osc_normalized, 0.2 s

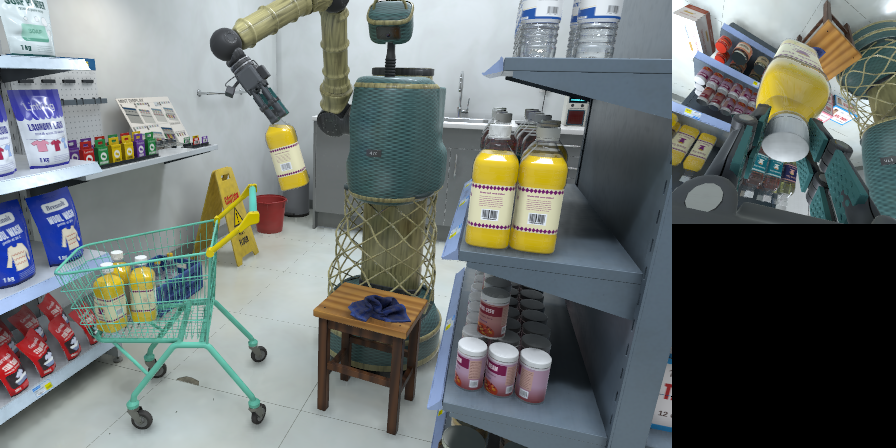R 726 -120 1093, -21 57 -79, -94 -35 0, 40. Base. Camera 1943 591 1195, -88 -38 -29, -40 92 2

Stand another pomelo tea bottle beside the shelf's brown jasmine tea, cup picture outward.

[0.009, 0.300, 0.046, 0.131, 0.050, -0.064, 1.00, 0.000, 0.000, 0.000]
